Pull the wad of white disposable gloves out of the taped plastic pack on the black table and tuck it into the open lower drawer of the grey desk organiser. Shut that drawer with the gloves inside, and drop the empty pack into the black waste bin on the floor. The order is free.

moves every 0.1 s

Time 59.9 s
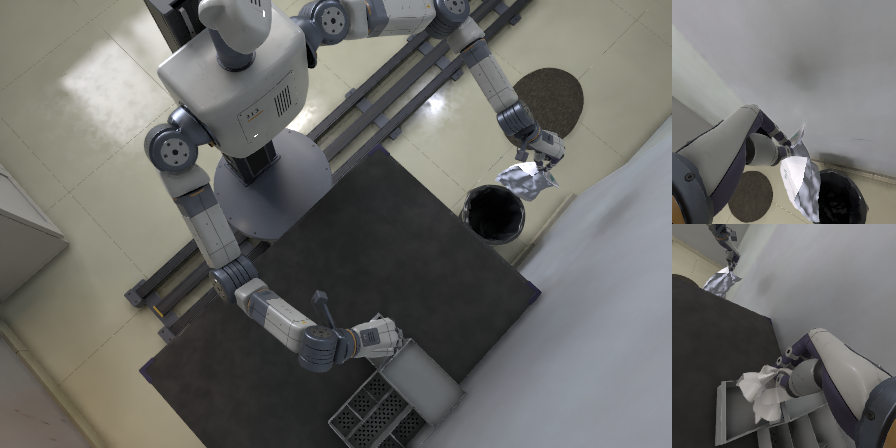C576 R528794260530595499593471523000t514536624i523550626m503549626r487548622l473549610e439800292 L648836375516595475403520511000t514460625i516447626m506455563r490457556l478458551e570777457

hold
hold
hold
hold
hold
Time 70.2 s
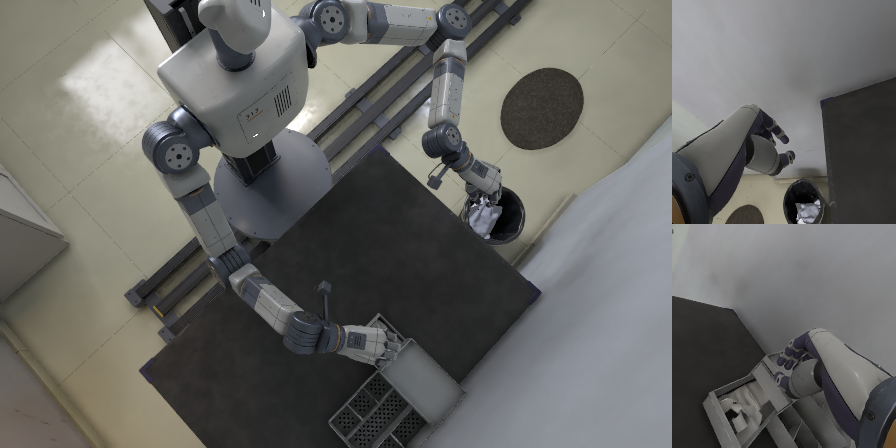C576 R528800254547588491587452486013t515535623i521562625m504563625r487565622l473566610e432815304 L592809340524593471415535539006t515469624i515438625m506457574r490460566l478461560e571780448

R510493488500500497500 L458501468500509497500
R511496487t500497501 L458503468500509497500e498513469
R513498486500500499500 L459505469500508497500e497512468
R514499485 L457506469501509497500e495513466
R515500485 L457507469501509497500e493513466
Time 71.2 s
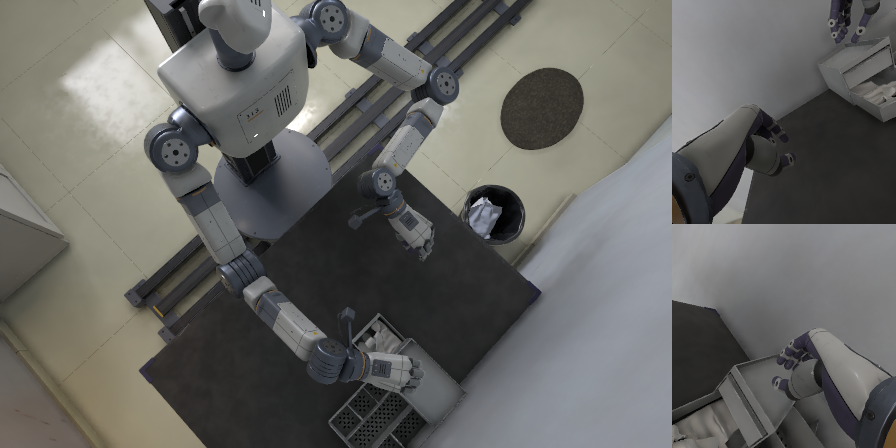C576 R542800240549587492586450486019t515530625i521564626m504564625r487565622l473566610e442803296 L548814308525590465435543563009t515470625i515436625m506457574r490460566l479461560e564793413

R509505491e505492496 L458506469501509497500
R508505492 L458506468501509497500
R506507494 L461507469500508497500
R505507495 L461509469500508497500e480504468
R503509497 L465510471500507498500e481502471
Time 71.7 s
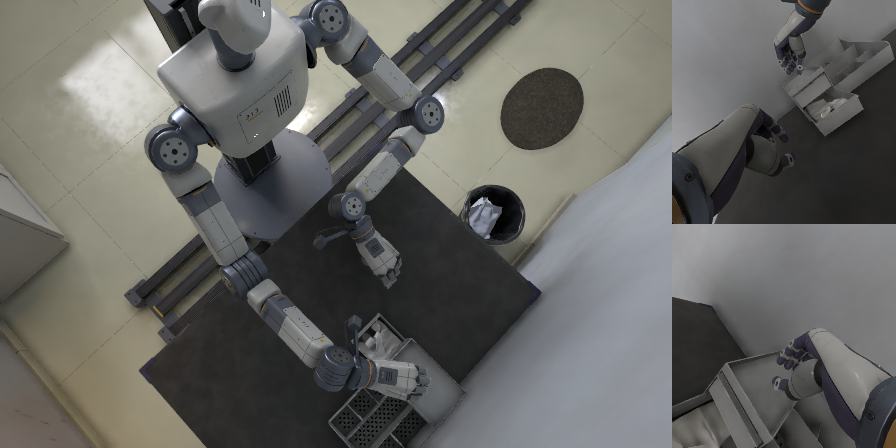C576 R545803236549587492586450486019t515530625i521564626m504564625r487565622l473566610e445800294 L527818292525589462448546572009t515470625i515436625m506457574r490460566l479461560e554797396

R502508498 L469511472500505498500e480502473
R501508499 L473513473500504499500e479504476
R500507500 L477514474500503499500e478504478
R500506500 L480517475e478504480
R500505500 L483518475e478503481
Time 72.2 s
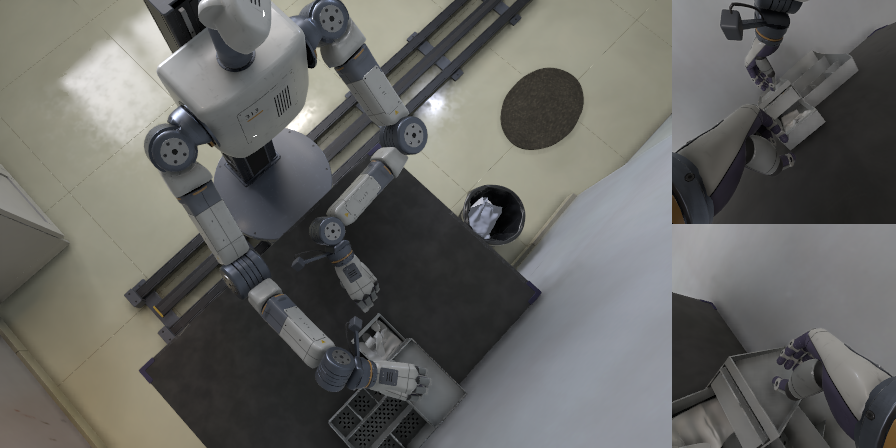C576 R546806236549587491586450486019t515530625i521564626m504564625r487565622l473566610e445800295 L515826278525589461452546575009t515470625i515436625m506457574r490460566l479461560e543798383

R500505500 L485518475e478503482
R500504500 L487517477e481498482
L491511486e489496488
L497503495
R500501500
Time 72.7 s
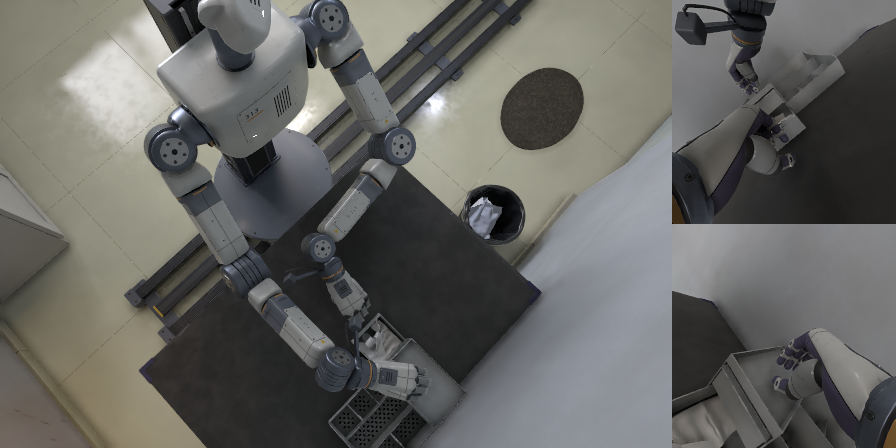C576 R545807236549587491586450486018t515530624i521564626m504564625r487565622l473566610e445800295 L510831270525589461452546575009t515470625i515436625m506457574r490460566l479461560e535798376

hold
Rt500499500
hold
Rt500498500
R500501499
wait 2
Rt499497501
hold
R500501500 L502500498
R500503500 L506500494
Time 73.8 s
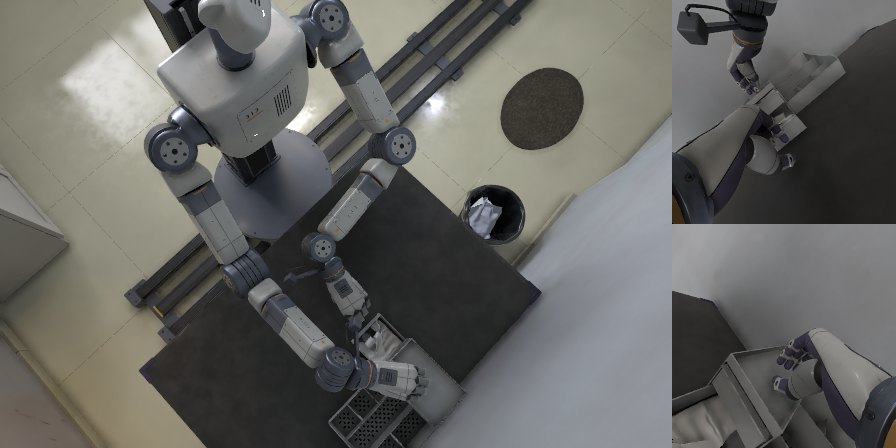C576 R545808236549587491586450486018t516531624i521564626m504564625r487565622l473566610e445800295 L510831270525589461452546575009t515470625i515436625m506457574r490460566l479461560e536798376

L509500490
Rt498496501 L512500488e502492494
L514501486e505485492
Rt499495501 L518501483e504483491
Rt500495501 L521502481i499493502e500487492
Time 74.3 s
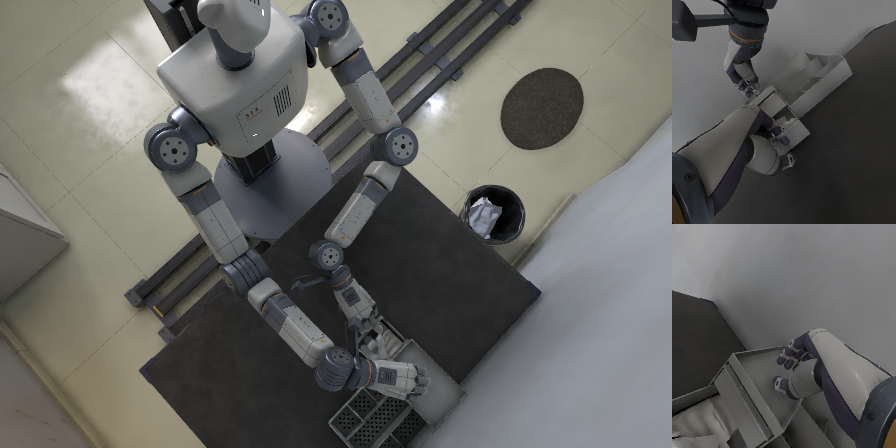C576 R545808236549587491586450486018t514531624i521564626m504564625r487565622l473566610e445801295 L516830264525588460453547575006t515470625i516443623m506457574r490460566l479461560e536793373

Rt500495501 L522503480i498491503e498491492
L522503480i498490503
Rt500494501 L522503480i498489503
L519503482i498489502
Rt501494500 L516502486i498489502
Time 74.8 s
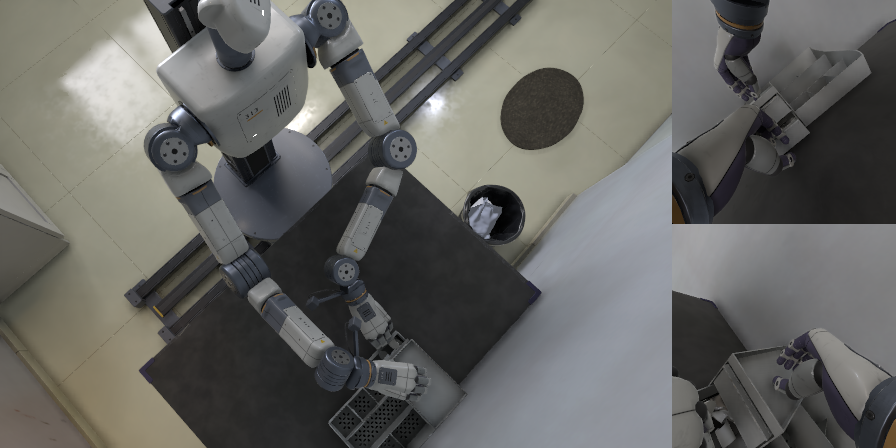C576 R545808236549587491586450486018t514531624i521564626m504564625r487565622l473566610e445801295 L524831255525588460453547575008t515470625i515439626m506457574r490460566l479461560e534789369

L511502490
Li498489501
Rt501494501
Li499489500
hold
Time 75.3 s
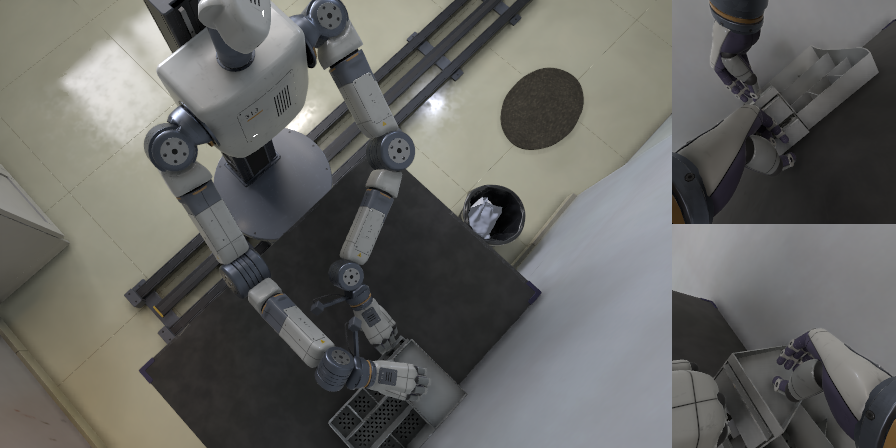C576 R545808236549587491586450486019t515530624i521564626m504564625r487565622l473566610e445801295 L527831253525588460453547575009t515470625i515438625m506457574r490460566l479461560e533788368

Rt501494502 L504501498
L504501497
L505501497i498489502
L504501497
L505501496
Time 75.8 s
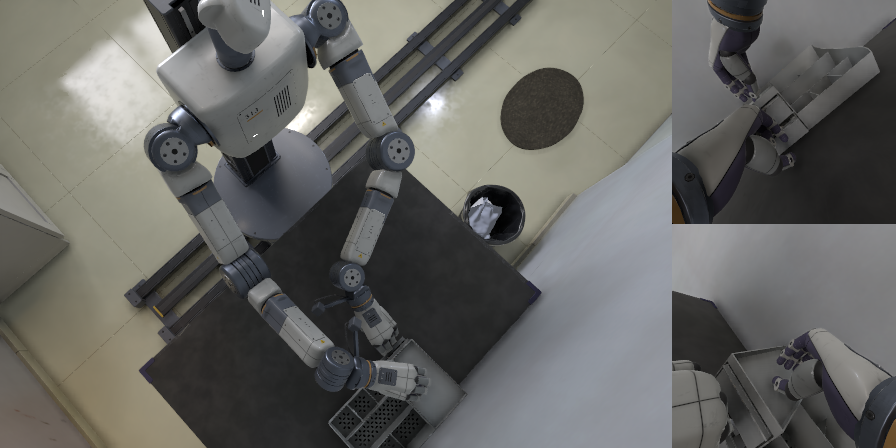C576 R545807236549587491585450486019t515530624i521564626m504564625r487565622l473566610e445801295 L527831253525588460453547575010t515471625i515435626m506457574r490460566l479461560e533788368

hold
L505500496
Li499492501
L505500497
L504501497i499492501
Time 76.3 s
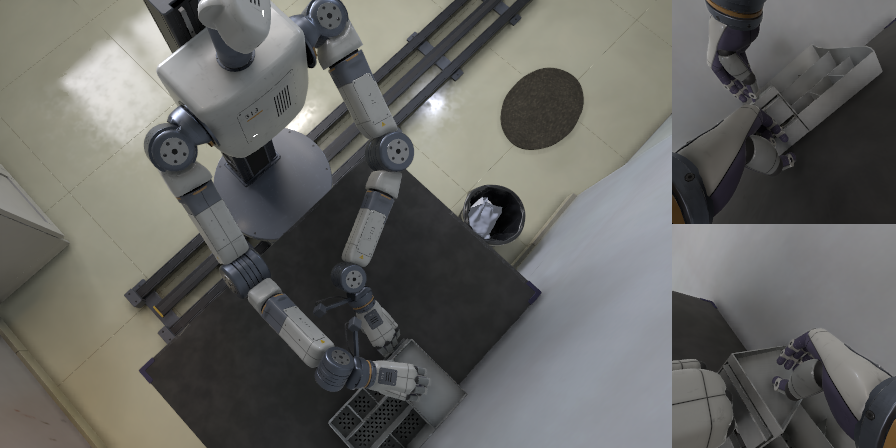C576 R545807236549587491586450486019t515530624i521564626m504564625r487565622l473566610e445801295 L528831252525588460453547575010t515471625i515435626m506457574r490460566l479461560e533788367

L505501496
Li499492501
L505501497
L505501497i499492501
R501501499 L500501499
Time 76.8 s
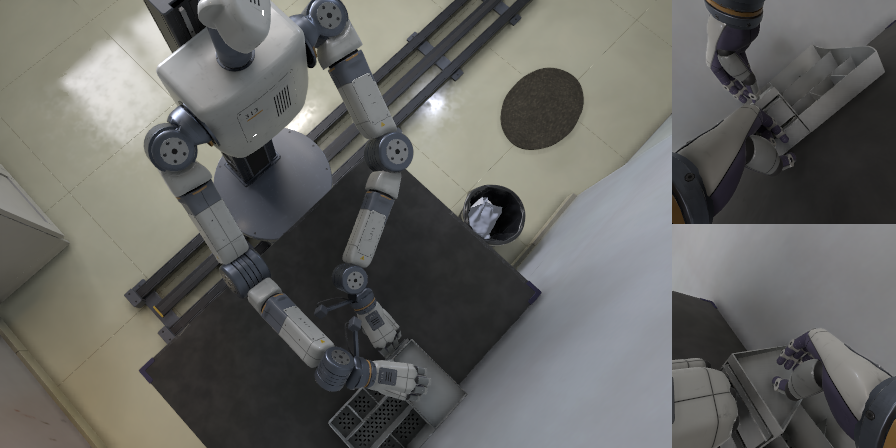C576 R545807236549587491586450486019t515530624i521564626m504564625r487565622l473566610e445801295 L529831251525588460453547575009t515471625i515437625m506457574r490460566l479461560e532788367

L500501500
Rt500494501
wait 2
Rt499496501
hold
L501501501i498494501
Rt499497501 L499501503
Rt499497500 L497501505
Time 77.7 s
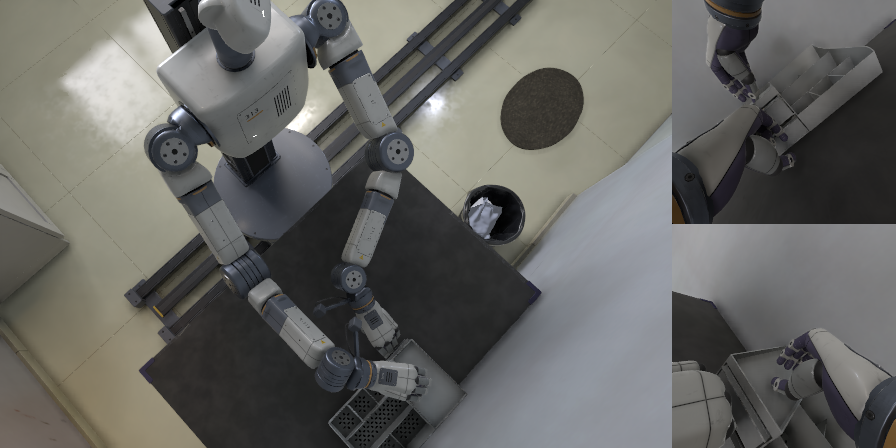C576 R545807236549587491586450486020t516528625i521564626m504564625r487565622l473566610e445800295 L528831252525588461453547575011t515471625i514432626m506457574r490460566l479461560e533788367

L496500506i499498500
R500500500t499498500 L493499508i500503499
R500495500 L492497512i501506499
R500488500 L491495514
R500482500t500501500 L491494515
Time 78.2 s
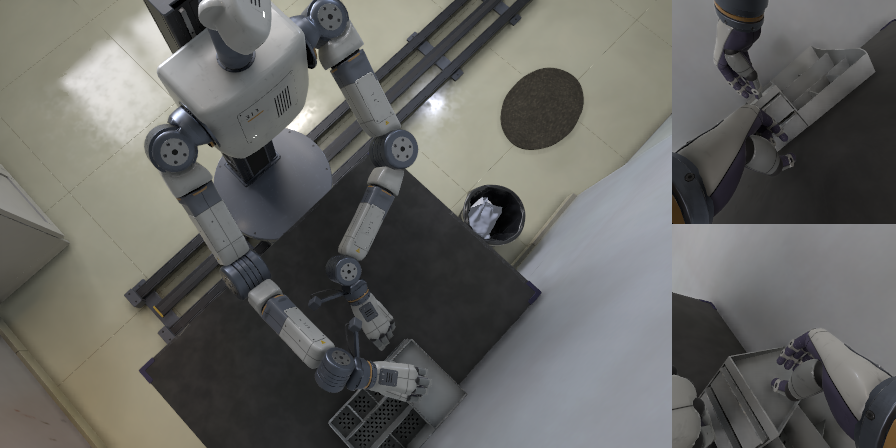C576 R545805236549587492586450486022t515527625i521564626m504564625r487565622l473566610e445800294 L525830257525589461452547575010t515471625i515435626m507457574r490460566l479461560e536790370

R500479500t500503499 L491494515
R500479500 L491495515i500501500e508501507
R501485500 L493497510e506499504
hold
hold
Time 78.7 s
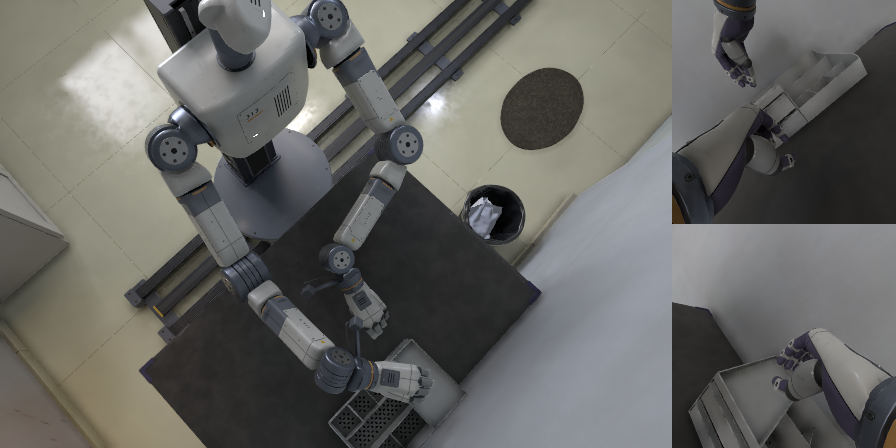C576 R545797236549587491586450486019t515530624i521564626m504564625r487565622l473566610e446797293 L521828263525588461452547575009t515471625i515436626m507457574r490460566l479461560e539791373

hold
hold
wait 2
R500499501 L500500500
hold
hold
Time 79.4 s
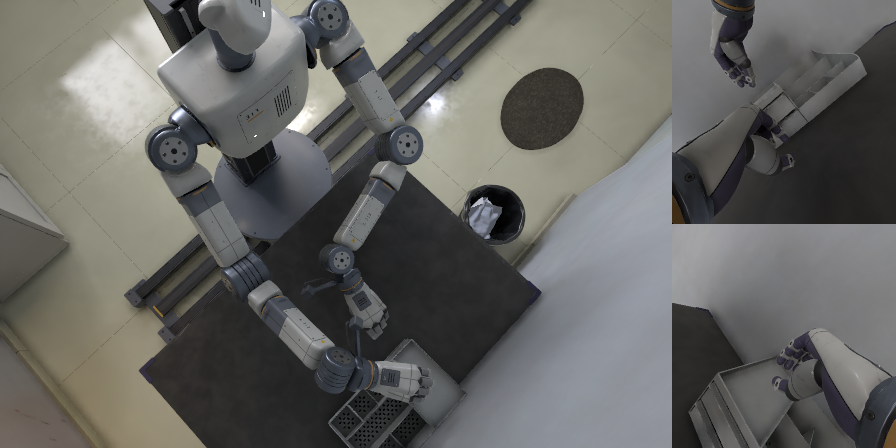C576 R545797236549587491586450486019t515530624i521564626m504564625r487565622l473566610e446797293 L521828263525589461452546575009t515471625i515436626m507457574r490460566l479461560e539791373

hold
R484489500t500490500i500510500m500510500r500510500l500510500 L501488516499502499500t500508500i500491500
R468478501500501499500t500484500i500515500m500515500r500515500l500513500 L502476532498504499500t500515500i500485500
R456475503t500486500r500512500l500513500 L504468542498505499500
R454480505500501499500r500507500l500508499 L503469541498505499500e532491529
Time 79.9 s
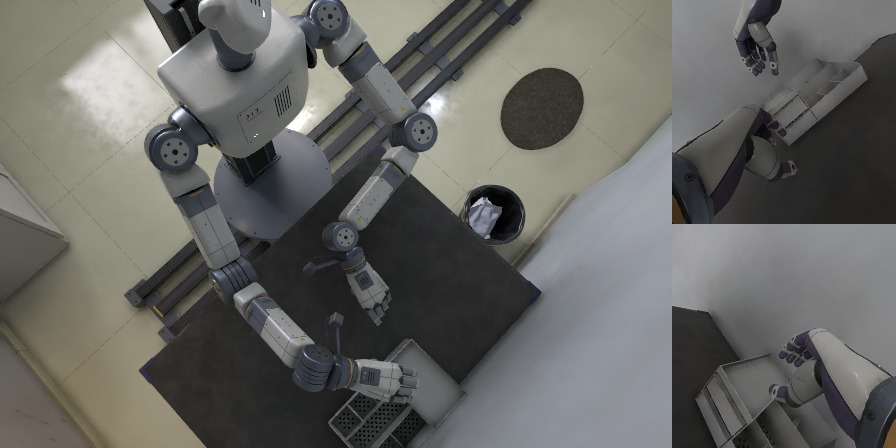C576 R532789237550586490585449485047t515516624i521578626m504578625r487578622l473579610e438800291 L522818275524587457457549576029t515484625i515422626m506457574r490460566l479461560e548790381

R452485503500502500500 L504470541498505498500e530489529
R454489502500502500500m500501500 L503472538498504498500e526490527
R470493502 L502482525
R487497501 L501492510500501500500
R499500500
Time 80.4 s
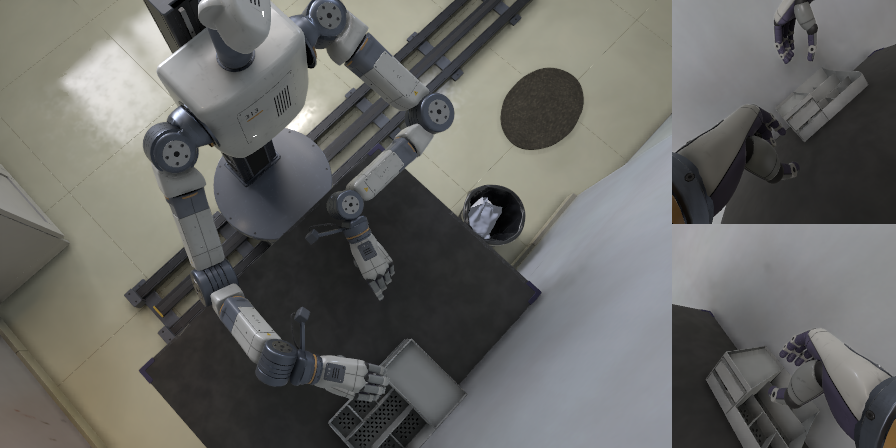C576 R517785238550586489584449484050t515514624i521579626m504579625r487579622l473582609e426804291 L523809288523586454462552577032t515486625i515421626m506457574r490460566l479461560e558786391

hold
hold
hold
hold
hold
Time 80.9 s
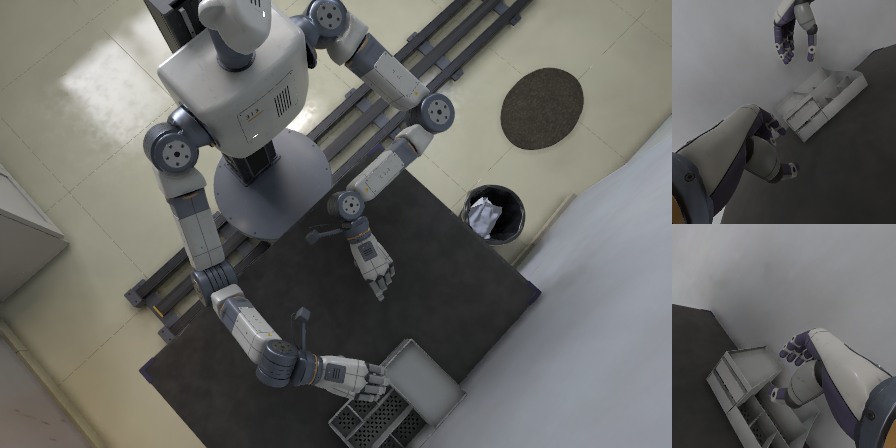C576 R517785238550586489584449484050t515514624i521579626m504579625r487579622l473582609e426804291 L523809287523586454462551577032t515486625i515421626m506457574r490460566l479461560e558786391

hold
hold
hold
hold
hold
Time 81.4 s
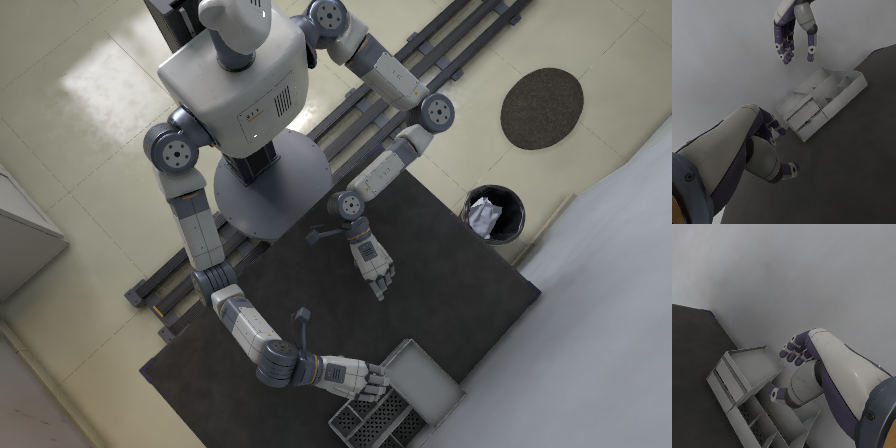C576 R517785238550586489584449484050t515514624i521579626m504579625r487579622l473582609e426804291 L523809287523586454462551577032t515486625i515421626m506457574r490460566l479461560e558786391

done
